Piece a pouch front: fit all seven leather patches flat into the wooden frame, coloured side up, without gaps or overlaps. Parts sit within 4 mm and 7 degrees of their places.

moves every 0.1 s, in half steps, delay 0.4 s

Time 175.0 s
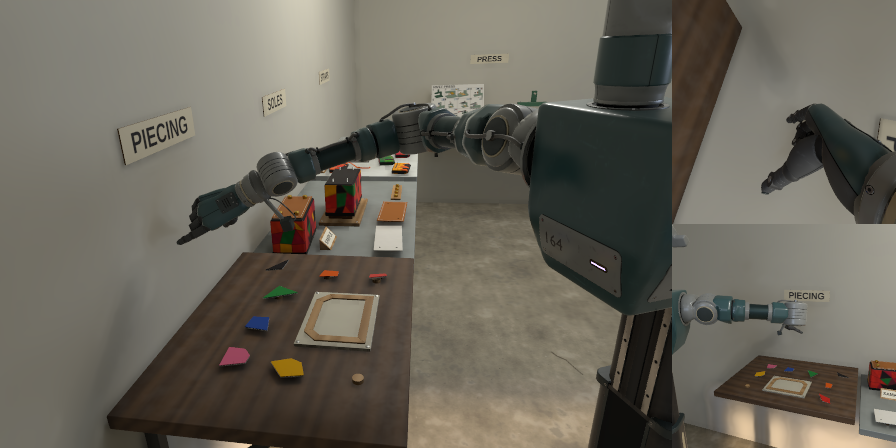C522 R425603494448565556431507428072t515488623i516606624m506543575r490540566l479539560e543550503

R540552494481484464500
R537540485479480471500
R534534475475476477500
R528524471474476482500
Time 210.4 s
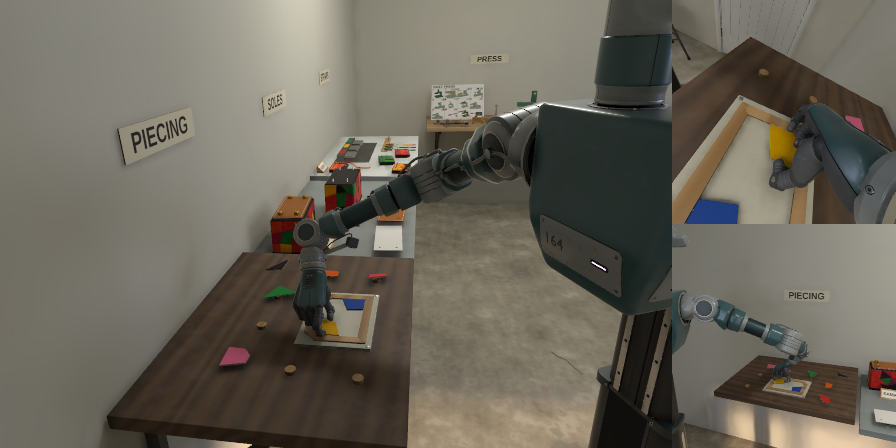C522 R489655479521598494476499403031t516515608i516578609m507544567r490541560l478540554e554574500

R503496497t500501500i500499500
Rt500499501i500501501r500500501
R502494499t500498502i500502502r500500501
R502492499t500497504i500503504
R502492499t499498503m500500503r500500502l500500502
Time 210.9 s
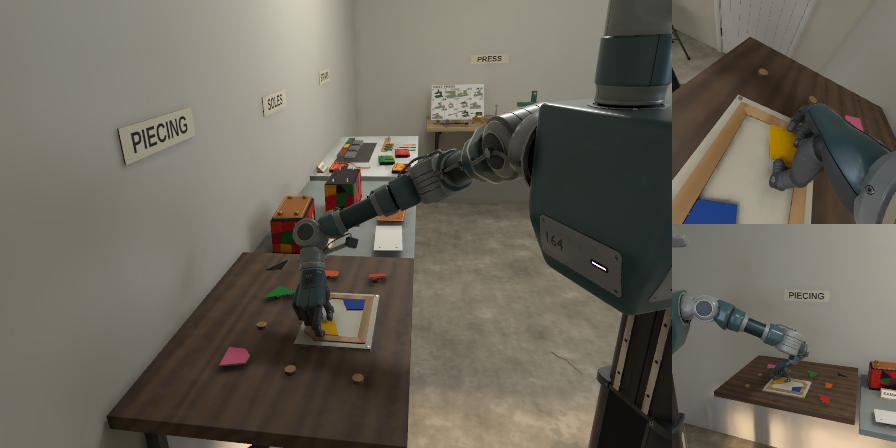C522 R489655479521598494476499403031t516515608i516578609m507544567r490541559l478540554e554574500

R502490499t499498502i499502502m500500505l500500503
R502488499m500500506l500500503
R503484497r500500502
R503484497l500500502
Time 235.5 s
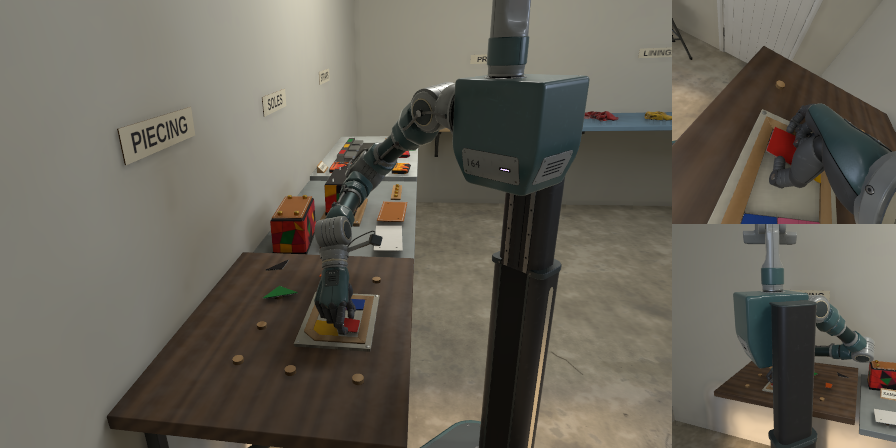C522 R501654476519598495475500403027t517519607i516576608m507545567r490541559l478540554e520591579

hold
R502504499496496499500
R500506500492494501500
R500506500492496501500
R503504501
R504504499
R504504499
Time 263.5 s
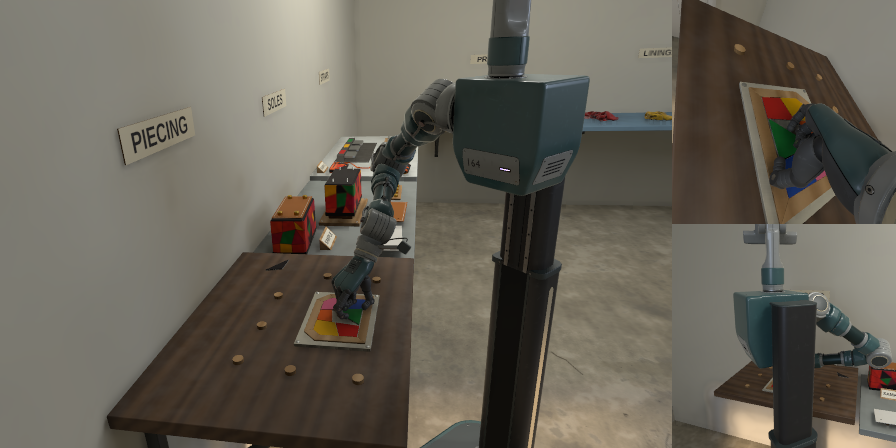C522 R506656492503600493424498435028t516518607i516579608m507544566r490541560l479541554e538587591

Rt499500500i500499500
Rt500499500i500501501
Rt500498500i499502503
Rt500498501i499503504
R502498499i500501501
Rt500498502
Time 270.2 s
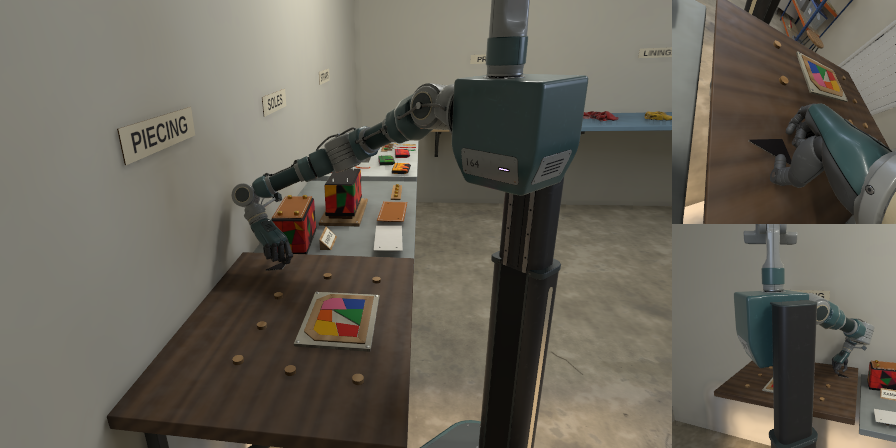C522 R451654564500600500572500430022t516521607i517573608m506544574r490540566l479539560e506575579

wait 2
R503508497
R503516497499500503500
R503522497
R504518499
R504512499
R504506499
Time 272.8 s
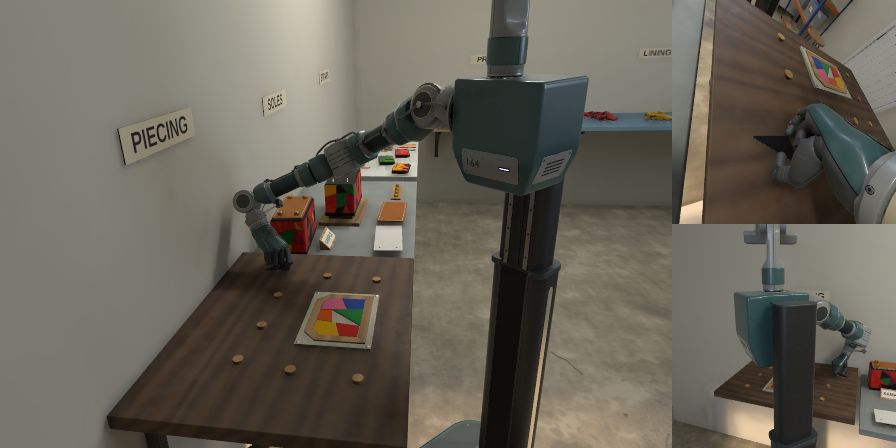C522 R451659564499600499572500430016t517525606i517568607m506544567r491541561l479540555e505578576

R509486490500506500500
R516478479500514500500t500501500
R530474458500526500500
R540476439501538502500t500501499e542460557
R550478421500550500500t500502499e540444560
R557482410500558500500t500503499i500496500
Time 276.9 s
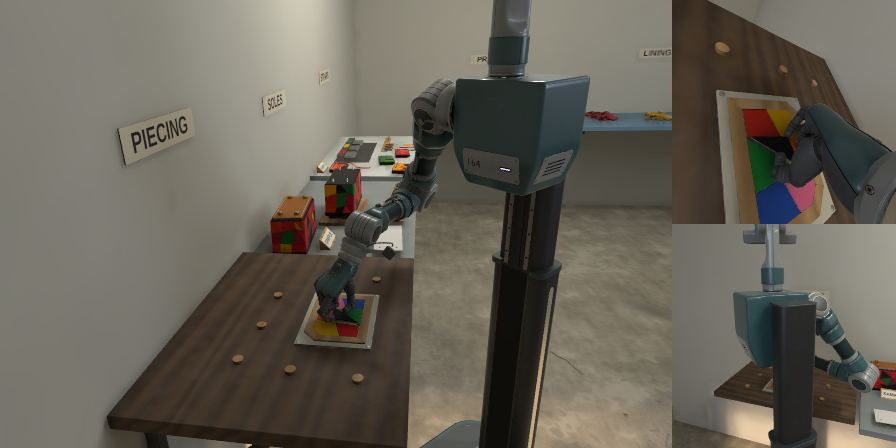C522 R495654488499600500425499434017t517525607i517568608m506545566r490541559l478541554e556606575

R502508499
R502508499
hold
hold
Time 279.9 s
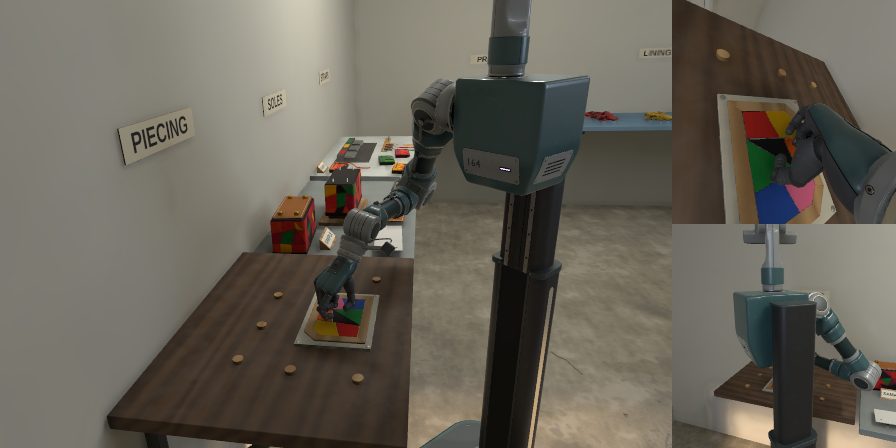C522 R495653488501600496425498433020t516522606i517571608m506544574r490541565l478539559e555605577

R417394589525482523500t502491511
R411396595528478526500t503495506i501503504
R411410595527478529500t502499501e471400557
R415428590523480528500t499498500
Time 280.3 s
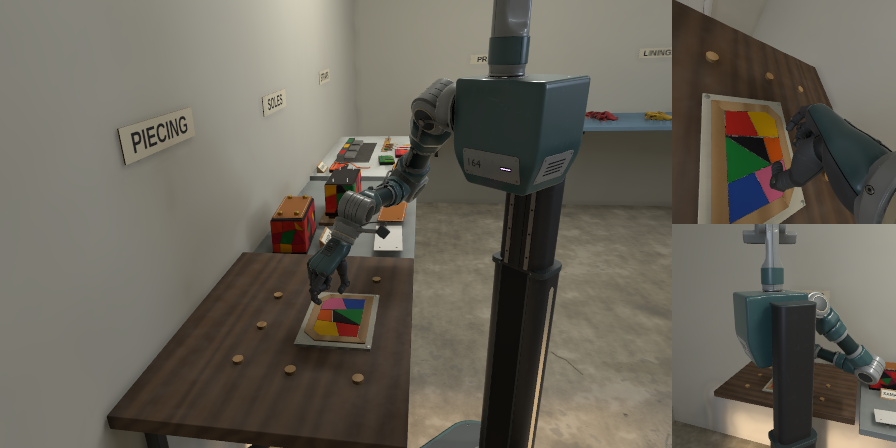C522 R485635499491599506431497428046t515506621i514590623m506544574r490540566l478539560e546596585

R433456575519486523500
R456484550512490517500t498498500
R477506525508494510500
R493514509
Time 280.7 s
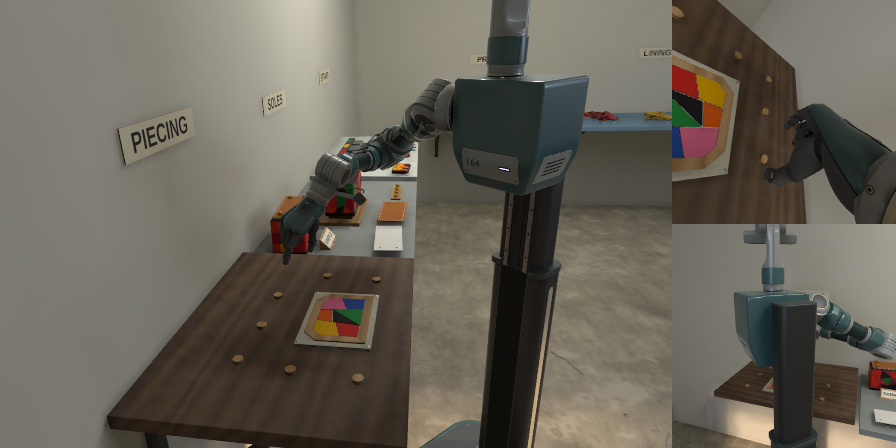C522 R466618518470594519443499418050t516503624i515591626m506544574r490540566l478539560e538576597

R500512500
hold
hold
hold
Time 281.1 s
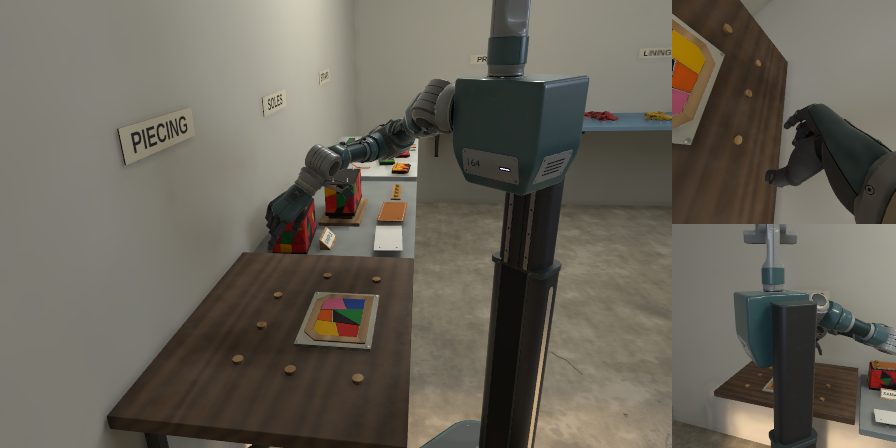C522 R461618524464591523446500416051t515501624i515591626m506544574r490540566l478539560e540573599

hold
hold
hold
hold
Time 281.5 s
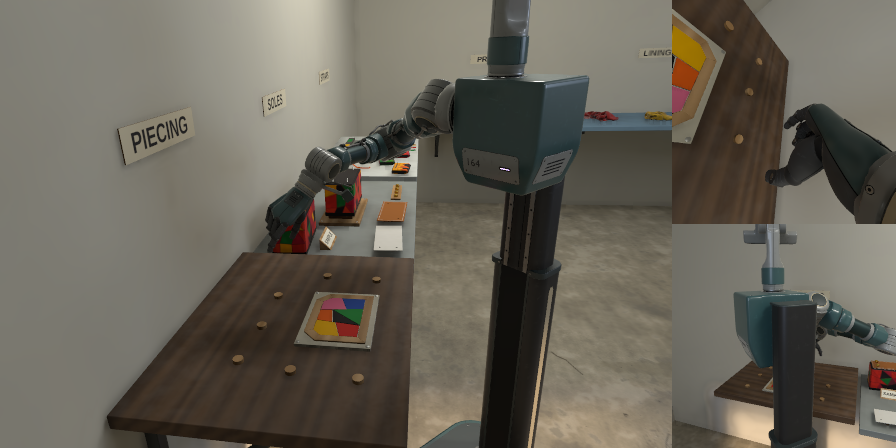C522 R461619523464591523446500416051t515501624i515591626m506544574r490540566l478539560e540574599

hold
hold
hold
hold
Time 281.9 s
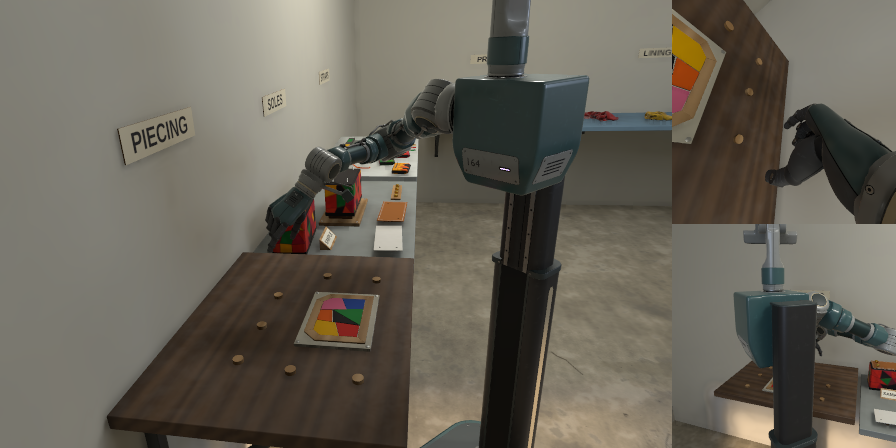C522 R461619523464591523446499416051t515501624i515591626m506544574r490540566l478539560e540574599

hold
hold
hold
hold
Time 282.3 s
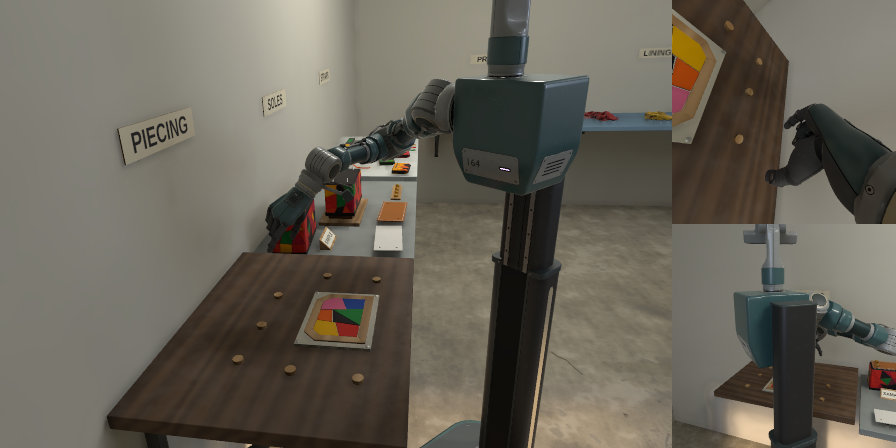C522 R461619523464591523446499416051t515501624i515591626m506544574r490540566l478539560e540574599

done
